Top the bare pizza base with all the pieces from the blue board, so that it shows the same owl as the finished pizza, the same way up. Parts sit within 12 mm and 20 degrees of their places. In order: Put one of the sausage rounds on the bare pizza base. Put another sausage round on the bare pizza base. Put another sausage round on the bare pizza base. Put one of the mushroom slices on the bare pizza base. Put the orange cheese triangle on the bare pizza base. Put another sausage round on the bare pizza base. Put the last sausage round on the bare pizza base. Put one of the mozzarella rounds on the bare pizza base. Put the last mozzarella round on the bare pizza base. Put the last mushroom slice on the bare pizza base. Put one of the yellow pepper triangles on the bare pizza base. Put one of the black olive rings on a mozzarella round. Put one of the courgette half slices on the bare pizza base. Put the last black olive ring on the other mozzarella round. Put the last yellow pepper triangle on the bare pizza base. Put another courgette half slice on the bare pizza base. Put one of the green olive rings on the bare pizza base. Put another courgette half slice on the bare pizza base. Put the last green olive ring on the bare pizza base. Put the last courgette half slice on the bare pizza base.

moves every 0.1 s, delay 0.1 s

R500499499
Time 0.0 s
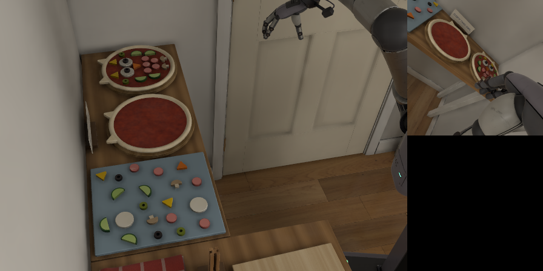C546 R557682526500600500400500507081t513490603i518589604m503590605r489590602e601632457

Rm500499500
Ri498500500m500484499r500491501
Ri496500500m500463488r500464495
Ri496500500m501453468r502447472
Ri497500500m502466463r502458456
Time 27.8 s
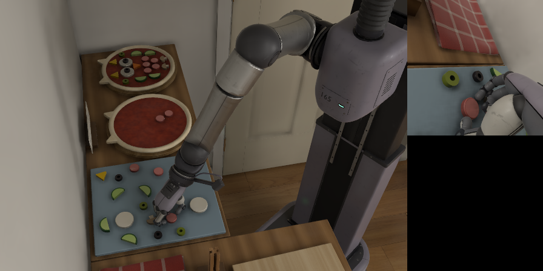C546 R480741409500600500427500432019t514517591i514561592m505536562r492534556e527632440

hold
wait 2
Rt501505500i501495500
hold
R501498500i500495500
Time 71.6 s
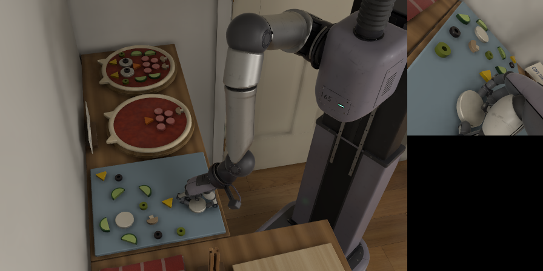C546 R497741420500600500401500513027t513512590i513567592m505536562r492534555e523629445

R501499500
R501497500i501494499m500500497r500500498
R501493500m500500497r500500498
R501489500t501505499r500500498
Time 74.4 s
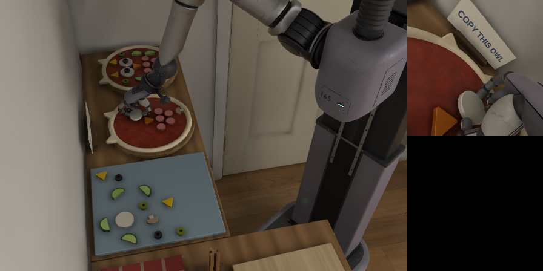C546 R449739500500600500400500495021t514517590i514563591m505537553r492536547e503628515

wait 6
R501499499
hold
hold
Re501502507
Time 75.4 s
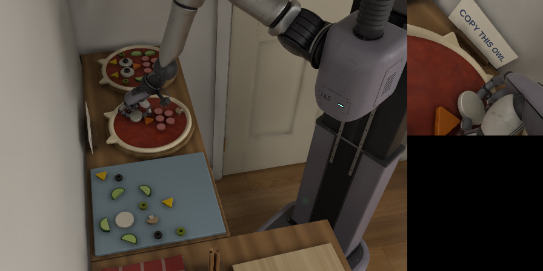C546 R449739500499600500400499495021t514517590i514563591m505537553r492536547e503628515

Re503503513
Re504506518
Re505507520
Rt500502500i500498500
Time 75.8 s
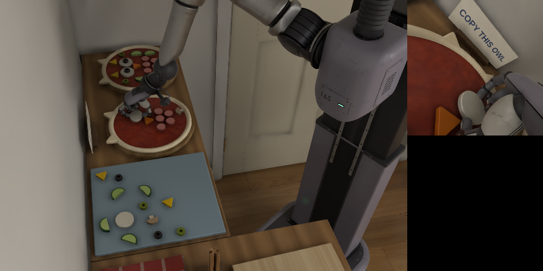C546 R449739500499600500400499495021t514517590i514563591m505537553r492536547e504630520

Rt500499500i500501500
Rt500498500i500502500e501502505
R501499499t500497500i500502500
Rt499496500i500503500
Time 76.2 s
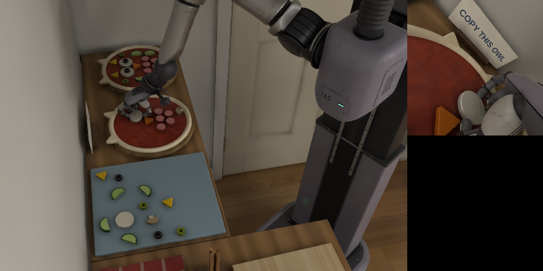C546 R449739500499600500400499495024t514514590i514565592m505537553r492536547e504631522

Rt498494501i499505501m500499503r500499502
Rt499495501m500500505r500499504
Rt500497501m500500505r500499504
Ri500501500m500500505r500499505
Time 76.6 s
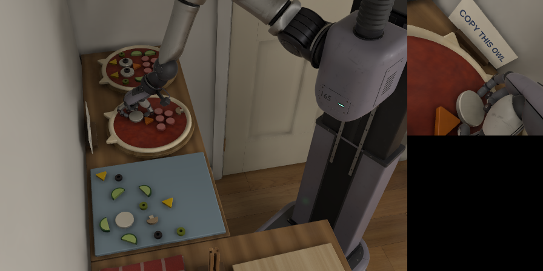C546 R449739500499600500400499495032t512509591i513570592m505537557r492535551e504631522

Rm500500505r500499504
R501498499r500499503
R501496499m500500502
R501492499r500500501
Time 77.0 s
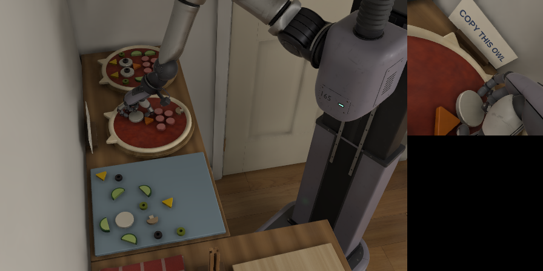C546 R449738500499600500400499495032t513508592i513570592m505537562r492534555e505630522

R501487500
R501483493500501500500
R501481482500502500500
R501482462500504500500
